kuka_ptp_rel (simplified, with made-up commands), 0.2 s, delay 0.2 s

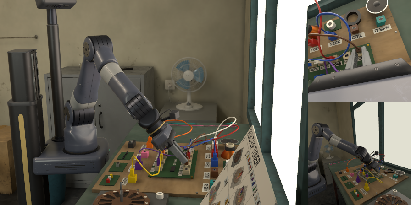R joints 59 43 73 43 45 -75, 467 -466 852, 63 -11 -77, -18 -98 -1, 15. Torso joints 353. Base. Camera 334 -1702 1317, 3 98 -22, 100 -4 -2

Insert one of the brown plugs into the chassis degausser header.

PTP_REL {A1 0.01, A2 0.29, A3 0.22, A4 0.39, A5 -0.36, A6 -0.54}
GRIP(0.0)
